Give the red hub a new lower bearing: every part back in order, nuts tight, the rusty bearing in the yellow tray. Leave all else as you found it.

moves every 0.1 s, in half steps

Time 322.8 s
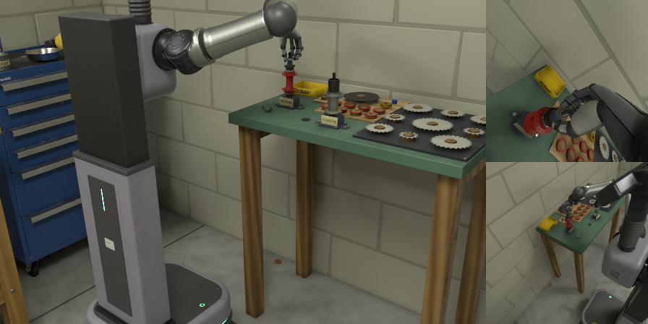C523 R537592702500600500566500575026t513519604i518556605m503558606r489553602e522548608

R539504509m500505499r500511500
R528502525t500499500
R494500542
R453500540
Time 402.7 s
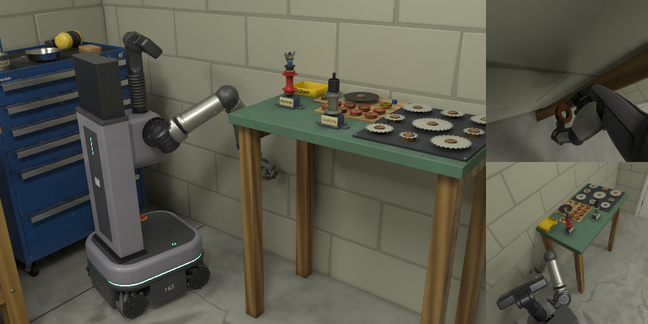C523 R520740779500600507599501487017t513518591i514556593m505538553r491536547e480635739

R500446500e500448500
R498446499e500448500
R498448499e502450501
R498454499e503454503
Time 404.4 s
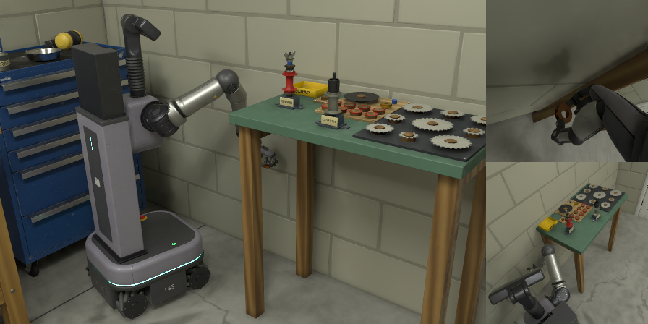C523 R520727779500600507599501487017t513518591i514556593m505538553r491536547e481620740

R499474502e500476500
R498464499e500468500
R498456499e500458500
R498448499e500450500
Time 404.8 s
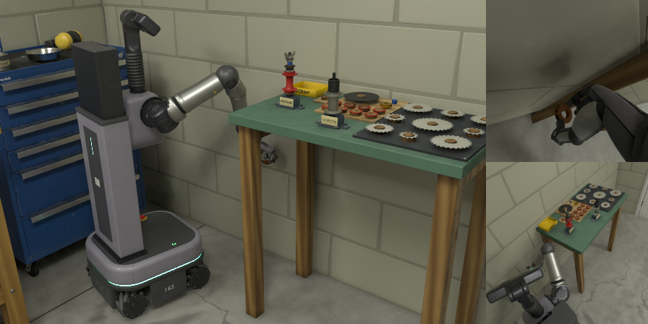C523 R520721779500600507599501487017t513518591i514556593m505538553r491536547e481615739

R498440499e498442499
R498432499e496436499
R498432501e496438499
R499438502e498442499
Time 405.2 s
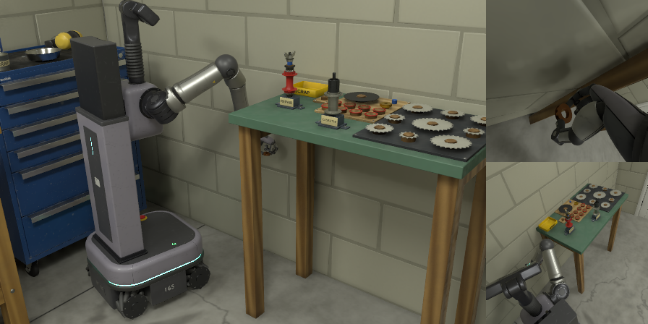C523 R520711778500600507599501487017t513518591i514556593m505538553r491536547e481605739

R499442502e500446500
R500444500e500446500
R498444499e500446500
R498444499e500446500
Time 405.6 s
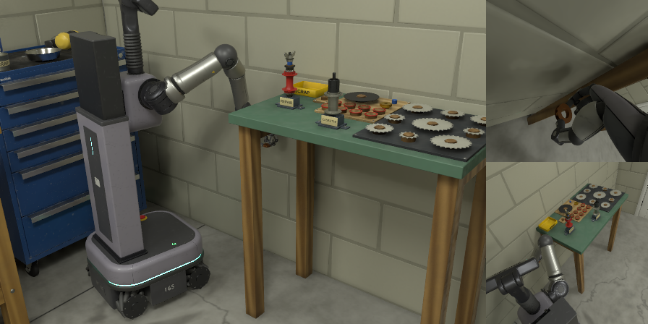C523 R520703779500600507599501487017t513518591i514556593m505538553r491536547e480596739

R498444501e500448500
R498446501e500450500
R498448501e500452500
R498448499e500452500
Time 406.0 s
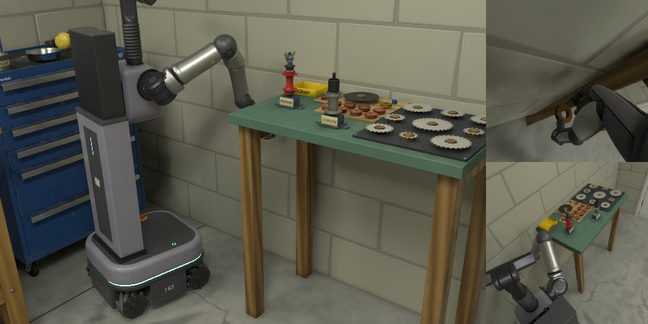C523 R520693779500600507599501487017t513518591i514556593m505538553r491536547e480587739

R500448500e500450500
R500448500e501450502
R499446502e501448502
R498446501e501448502
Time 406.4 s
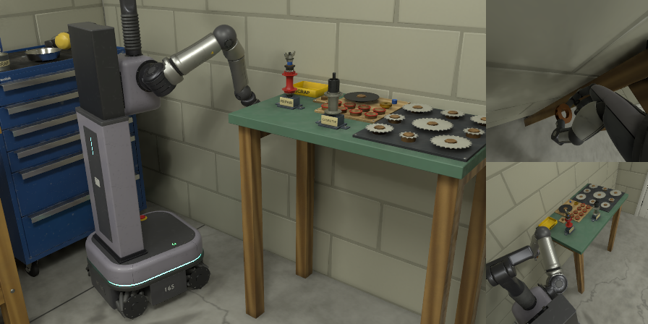C523 R520684778500600507599501487017t513518591i514556593m505538553r491536547e480578739

R498442501e500446500
R498444499e500448500
R498446499e500448500
R498446499e500448500
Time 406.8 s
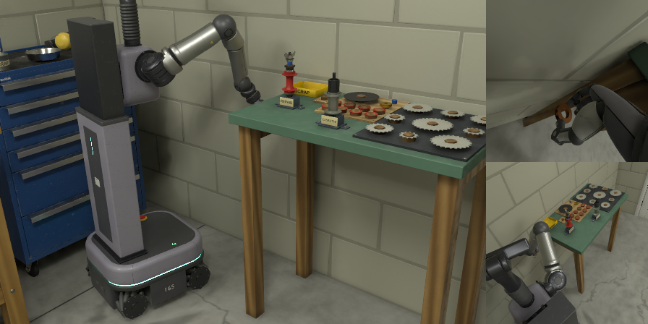C523 R520676779500600507599501487017t513518591i514556593m505538553r491536547e480569739

R498444501e500448500
R498446501e502450501
R498444501e500448500
R498446499e499448502
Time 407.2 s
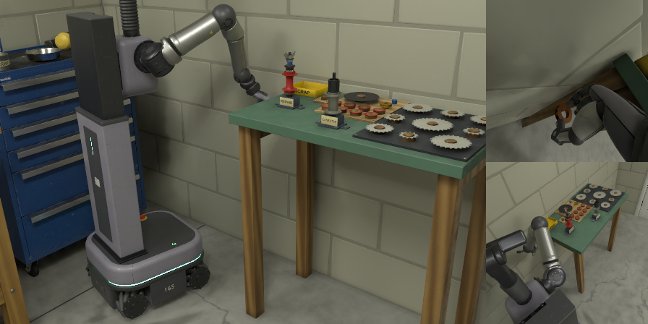C523 R520666779500600507599501487017t513518591i514556593m505538553r491536547e481560739

R500446500e499448502
R498448501e501450502
R498446501e502448501
R498442501e500446500
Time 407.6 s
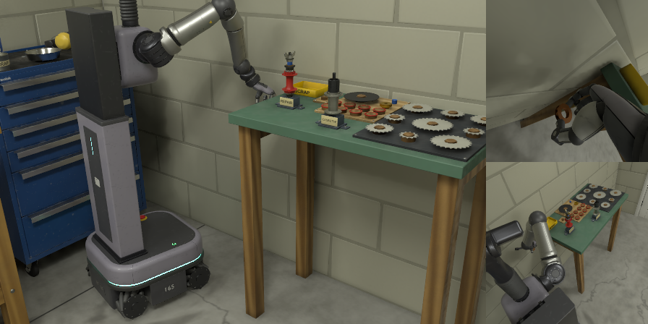C523 R520657779500600507599501487017t513518591i514556593m505538553r491536547e481551739

R498442499e500446500
R498446501e500448500
R498452501e501452502
R499460502e505458504
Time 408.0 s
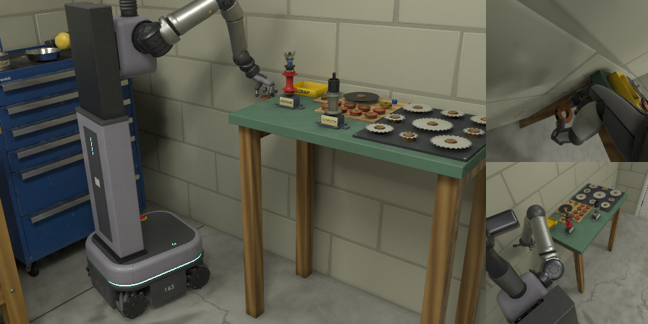C523 R520648779500600507599501487017t513518591i514556593m505538553r491536547e481542739

R499468502e505468504
R498478499
R498488499
hold
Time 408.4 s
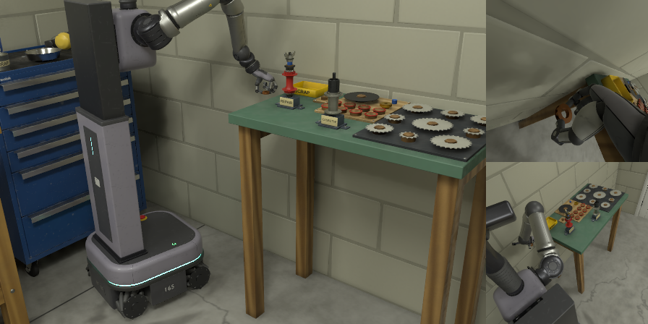C523 R520645779500600507599501487017t513518591i514556593m505538553r491536547e481538740

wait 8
R496496501
hold
hold
hold
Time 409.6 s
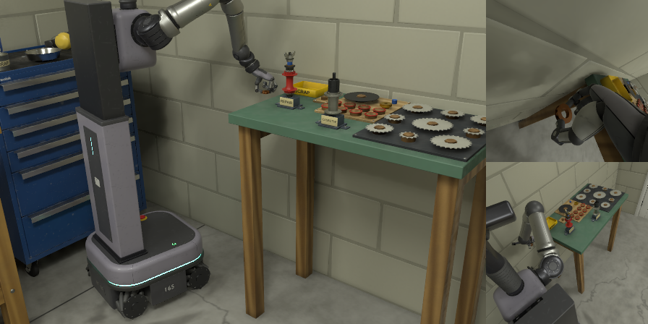C523 R520644778500600507599501487017t513518591i514556593m505538553r491536547e481538739

R501458498
R506420493499500498500
R507390490
R510382486
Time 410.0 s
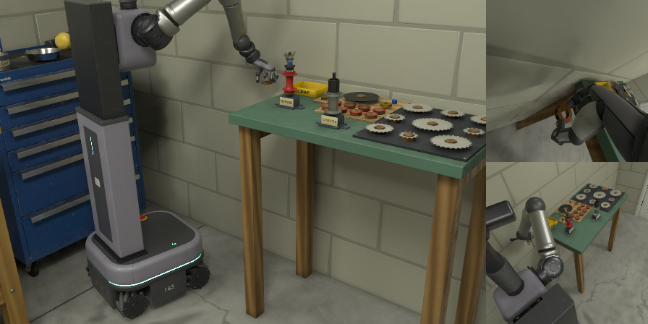C523 R521632777501600507599500487017t513518591i514556593m505538553r491536547e477531736

R519386478500502500500
R532394468500502500500
R547414453498502499500e476470439
R563436442496500501500e490490441
